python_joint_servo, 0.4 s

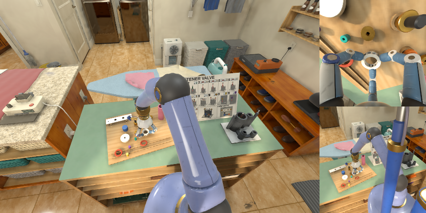R joints -15 42 7 100 -8 39 74, 508 161 23, -1 -1 -100, 67 -74 0, 38, tips 0 -31 133, 22 13 132, -22 12 132. Torso joints 574. Base. Camera 20 141 750, 69 -9 -72, -13 -99 0
arm.servo_j([-0.253, 0.742, 0.120, 1.748, -0.131, 0.673, 1.286])
arm.gripper.move(0.038)
arm.move_thumb(0.000, -0.031, 0.133)
arm.move_index(0.022, 0.013, 0.132)
arm.move_middle(-0.022, 0.012, 0.132)
torso.move(0.574)
base.move(0.000, 0.000, 0.000)

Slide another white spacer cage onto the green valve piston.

arm.servo_j([-0.088, 0.609, 0.126, 1.848, -0.114, 0.705, 1.119])
arm.gripper.move(0.023)
arm.move_thumb(0.000, -0.028, 0.131)
arm.move_index(0.019, 0.011, 0.131)
arm.move_middle(-0.019, 0.011, 0.130)
